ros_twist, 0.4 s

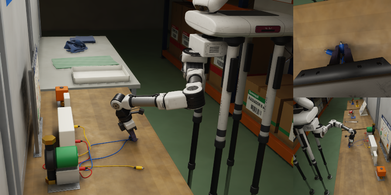R 587 133 15, -36 -5 -93, -13 99 0, 14. Base. Camera 947 1643 848, -25 -90 -37, -97 25 4

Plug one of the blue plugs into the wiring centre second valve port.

twist: {linear: {x: 0.000, y: 0.000, z: 0.000}, angular: {x: -0.01, y: -0.01, z: 0.00}}
gripper: {position: 0.029}
cmd_vel: {linear: {x: 0.000, y: 0.000}, angular: {z: 0.000}}
